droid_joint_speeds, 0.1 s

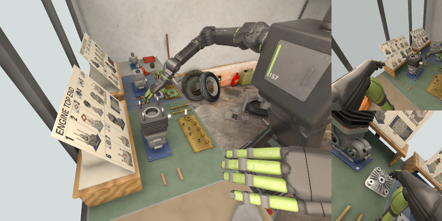R joints 31 78 -52 106 54 -41 34, 454 -395 72, 0 0 -100, 100 8 0, 96, tips 15 -25 116, 21 119 117, 4 119 118, -13 119 114, -28 116 93. L joints 81 87 -64 122 112 -47 15, 411 230 359, 4 -51 -86, -88 38 -27, 96, tips 8 29 114, 22 -117 119, 4 -118 124, -14 -119 117, -38 -123 85. Torso joints 459. Base. Camera 610 320 623, -20 -73 -65, -95 30 -4

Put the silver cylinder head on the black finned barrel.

[0.22, -0.35, 0.05, -0.23, 0.03, -0.29, -0.18, 0.00, 0.000, 0.000, 0.000, 0.000, 0.000, 0.000, 0.000, 0.000, 0.000, 0.000, 0.000, 0.000, 0.000, 0.000, 0.000, 0.00, -0.01, 0.00, -0.01, 0.00, 0.00, 0.00, 0.00, 0.000, 0.000, 0.000, 0.000, 0.000, 0.000, 0.000, 0.000, 0.000, 0.000, 0.000, 0.000, 0.000, 0.000, 0.000, 0.000, 0.000, 0.000, 0.00]
